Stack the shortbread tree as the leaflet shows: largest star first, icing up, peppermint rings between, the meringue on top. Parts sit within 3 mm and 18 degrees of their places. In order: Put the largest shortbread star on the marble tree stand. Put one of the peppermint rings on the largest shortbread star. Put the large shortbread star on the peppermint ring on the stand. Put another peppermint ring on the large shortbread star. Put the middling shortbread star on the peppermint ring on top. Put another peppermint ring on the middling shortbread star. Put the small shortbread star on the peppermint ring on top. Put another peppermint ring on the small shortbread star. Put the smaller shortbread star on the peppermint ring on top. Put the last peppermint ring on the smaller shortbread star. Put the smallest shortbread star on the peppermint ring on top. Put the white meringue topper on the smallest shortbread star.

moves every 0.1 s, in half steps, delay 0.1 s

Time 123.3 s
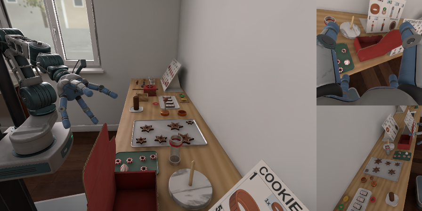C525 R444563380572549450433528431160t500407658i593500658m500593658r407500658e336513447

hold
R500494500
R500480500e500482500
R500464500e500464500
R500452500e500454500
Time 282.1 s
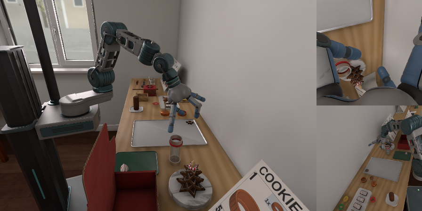C525 R538588415548587489556460428052t500468630i624500638m500539644r376500638e451504457

R506518578507494497500t500499499m500499498
R506528576504492499500t500503498i498500502m500500501r501500501
R506536574504492501500t500502499i501500500m500498496r500500499
R506540574506494501500m500497494
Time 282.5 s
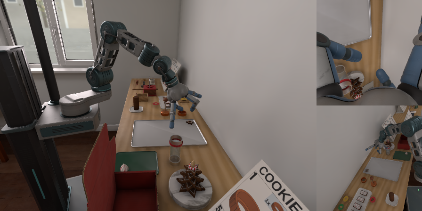C525 R539592432550586494559461429045t500469628i623500639m500534634r376500639e449503463

R507542572506494499500t500501500r499500499e505514521
R505542572504494499500m500498498
R505542572504494501500
R505542570504494501500
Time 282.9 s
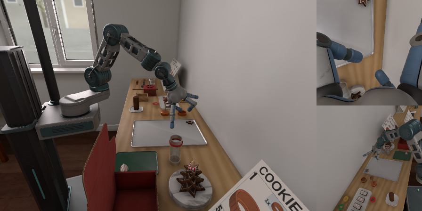C525 R541601447551586499562463431041t500470628i625500637m500530628r376500638e450506468

R505544570506494499500
R505542572506494499500
R505542572504494501500
R507542570504494501500
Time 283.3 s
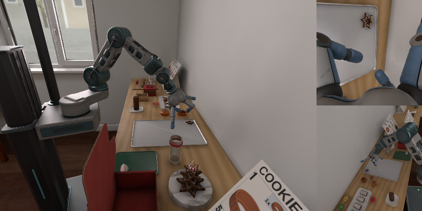C525 R542610462551586505565466432040t500471628i625500638m500530627r376500638e454509471

R508540566504494503500
R511538556503496509500
R515536543499498516500
R522532528496498524500
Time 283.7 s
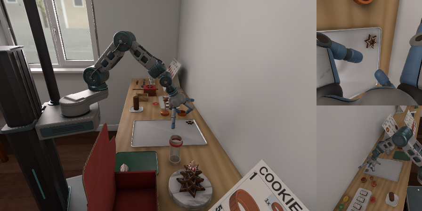C525 R544619475546588508568470433040t500471628i625500638m500530627r376500638e459513476

R528530513495498532500
R531528507494498536500
R532528505492500537500
R529528507492500535500
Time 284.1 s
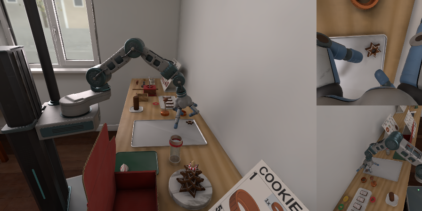C525 R550625478525597505574484435040t500471628i625500638m500529627r376500638e471521477

R528526504493500533500
R522520501496500526500
R514514502497500518500
R506508503498500510500
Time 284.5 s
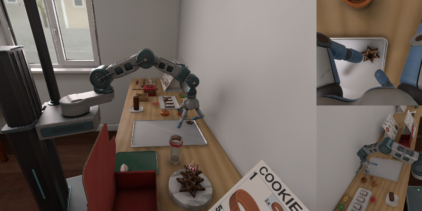C525 R554630479503600501576498435040t500471628i625500638m500529627r376500638e485534477

hold
hold
hold
R502500500500496500500
